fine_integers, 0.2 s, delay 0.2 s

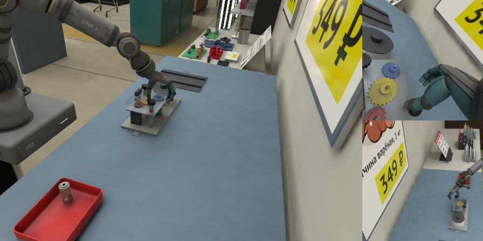R 502 223 120, 0 0 -100, 86 50 0, 51, tips 19 2 104, 17 65 105, 3 65 105. Base. Camera 759 -486 528, -20 81 -55, 95 29 9
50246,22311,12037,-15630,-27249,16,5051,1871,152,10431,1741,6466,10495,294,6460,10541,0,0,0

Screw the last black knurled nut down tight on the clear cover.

51192,20414,12028,-15641,-27282,-27,3361,1354,1909,10366,1738,6486,10497,298,6467,10537,2,-5,-1
